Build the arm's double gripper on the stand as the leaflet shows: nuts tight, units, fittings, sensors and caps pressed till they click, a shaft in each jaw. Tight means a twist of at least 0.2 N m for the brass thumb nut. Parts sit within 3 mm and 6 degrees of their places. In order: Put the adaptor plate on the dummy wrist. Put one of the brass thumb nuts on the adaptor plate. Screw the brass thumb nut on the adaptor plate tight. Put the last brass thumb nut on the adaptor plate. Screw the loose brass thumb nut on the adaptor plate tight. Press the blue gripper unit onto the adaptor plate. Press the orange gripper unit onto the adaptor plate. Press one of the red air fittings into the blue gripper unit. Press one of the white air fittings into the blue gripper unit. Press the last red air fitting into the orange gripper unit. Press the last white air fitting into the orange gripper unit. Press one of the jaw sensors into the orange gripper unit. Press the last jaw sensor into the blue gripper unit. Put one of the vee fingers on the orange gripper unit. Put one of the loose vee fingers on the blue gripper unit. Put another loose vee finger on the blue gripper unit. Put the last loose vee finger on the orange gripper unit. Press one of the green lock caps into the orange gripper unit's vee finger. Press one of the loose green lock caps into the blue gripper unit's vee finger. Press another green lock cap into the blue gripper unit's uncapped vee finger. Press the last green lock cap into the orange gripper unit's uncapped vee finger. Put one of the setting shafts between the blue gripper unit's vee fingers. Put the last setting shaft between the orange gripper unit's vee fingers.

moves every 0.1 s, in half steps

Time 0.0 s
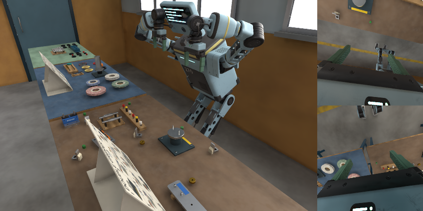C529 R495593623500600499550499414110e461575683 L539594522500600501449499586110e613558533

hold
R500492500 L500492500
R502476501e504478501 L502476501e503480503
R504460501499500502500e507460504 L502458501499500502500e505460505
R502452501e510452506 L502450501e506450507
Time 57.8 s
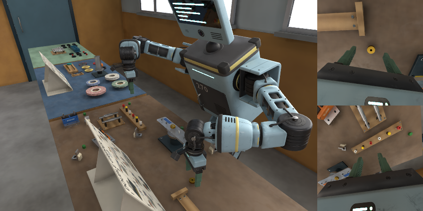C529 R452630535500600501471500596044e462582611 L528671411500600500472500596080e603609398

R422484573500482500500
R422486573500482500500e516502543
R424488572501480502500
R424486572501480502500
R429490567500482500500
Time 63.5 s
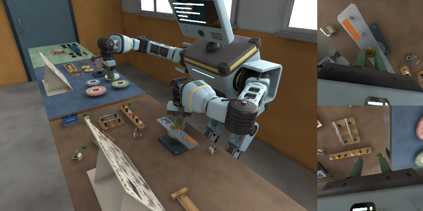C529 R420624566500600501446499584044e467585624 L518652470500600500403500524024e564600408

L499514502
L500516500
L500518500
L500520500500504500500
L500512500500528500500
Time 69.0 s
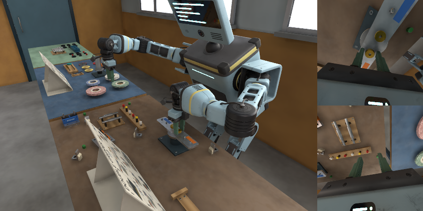C529 R420624566500600501446499584044e467585624 L518657470500600500561500579034e564603408

L500500500502398499500
L500500500502398499500e502498499
L500500500501398502500
L500500500501398502500
L500502500502398499500e501500498
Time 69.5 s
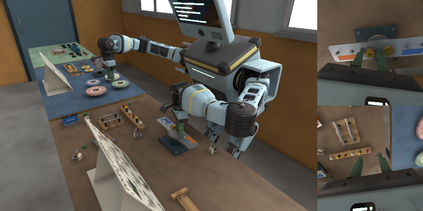C529 R420625566500600501446499584044e467585624 L518657470500600500469500595034e564603408

L498498501502398499500
L500498500502398499500
L500500500502398499500e500500500
L500500500501398502500
L500500500501398502500
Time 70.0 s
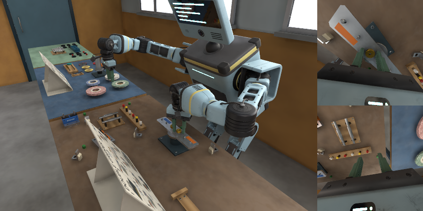C529 R420625566500600501446499584044e467585624 L518657470500600500404500529034e564603408

L500500500502406499500e500498500
L499500498502440499500
hold
hold
L501500502500500500500
hold
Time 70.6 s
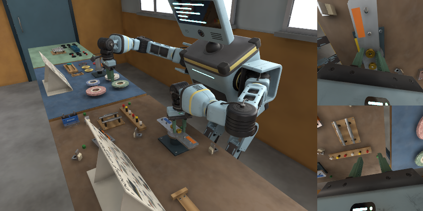C529 R420624566500600501446499584044e467585624 L518657470500600500401500483034e564603408

L500500500
L500500500500506500465
L500500500498528501500
L500500500498554501500
L500500500499578498500
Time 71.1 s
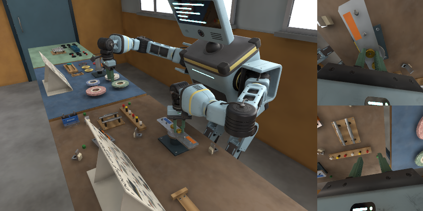C529 R420624566500600501446499584044e467585624 L518657470500600500401500512024e564603408

L500500500499596498500
L500500500498602501500e500496500
L500500500498602501500
L500500500498602501500
L500500500498602501500
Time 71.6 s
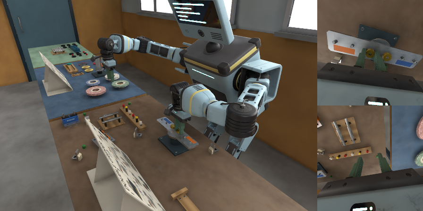C529 R420624566500600501446499584044e467585624 L518657470500600500453500588024e564603408

L500500500498602499500e498496501
L500500500498602499500
L500500500498602499500
L500500500498602501500
L501500502498602501500e500494500
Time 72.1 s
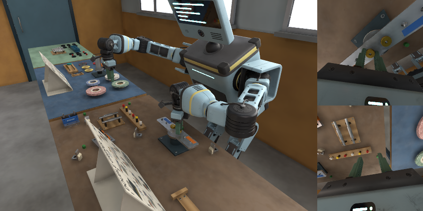C529 R420624566500600501446499584044e467585624 L518657470500600501545499589024e564603408

L501500502498602501500
L501500502498602501500
L501500502498602501500
L501500502498604501500
L501500502498604501500e498494501
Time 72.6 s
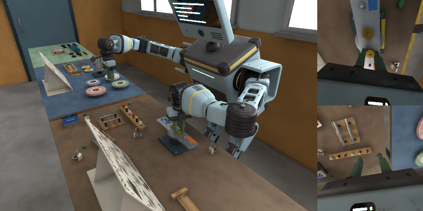C529 R420625565500600501446499584044e467585624 L518657470501600501599499513024e564603408

L501500502498602501500
L501500502498602501500
L501500502498602501500
L501500502498602501500
L501500502500602500500e500496500
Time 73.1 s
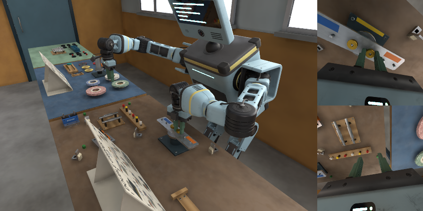C529 R420624565500600501446499584044e467585624 L518657470500600500567500426024e564603408

L501500502500602500500
L501500502498602501500
L501500502498604501500
L501500502498602501500e500496500
L502500501498602499500
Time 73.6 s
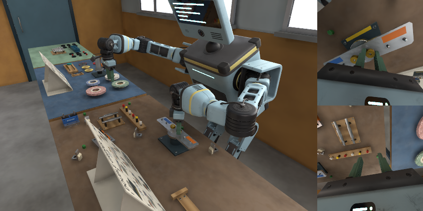C529 R420624565500600501446499584044e467585624 L518657470500600500477500403024e564602408

L502500501498602499500
L502500501498596501500
L500500500500560500500
hold
hold
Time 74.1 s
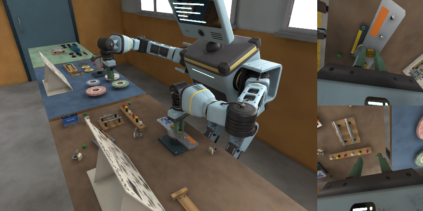C529 R420624566500600501446499584044e467585624 L518657470500600500429500430024e564603408

hold
L500500500500472500515e497494503
L500500500500442500511
L502500499500420500500
L502500499500406500500
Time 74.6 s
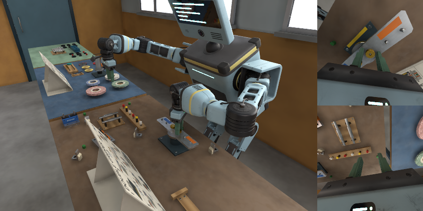C529 R420624566500600501446499584044e467585624 L518657470500600500468500405035e564602408

L500500500502400499500e500496500
L498500501502398499500
L500500500500396500500
L500502500500398500500
L500500500501398502500e500498500
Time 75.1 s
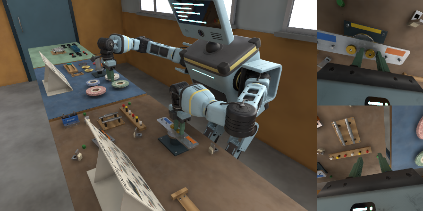C529 R420624566500600501446499584044e467585624 L518657470500600500560500420035e564603408

L500500500502398501500
L500500500502398499500
L500500500502398499500e500498500
L500500500500398500500
L500500500500398500500
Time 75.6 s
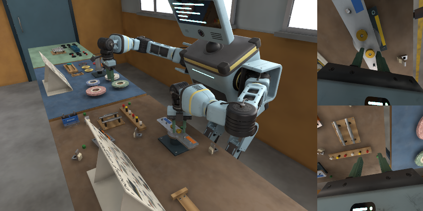C529 R420624566500600501446499584044e467585624 L518657470500600500600500504035e564603408

L501500502502398499500e500498500
L500500500502398499500
L500500500502398499500
L500500500500398500500
L500500500501398502500e500496500
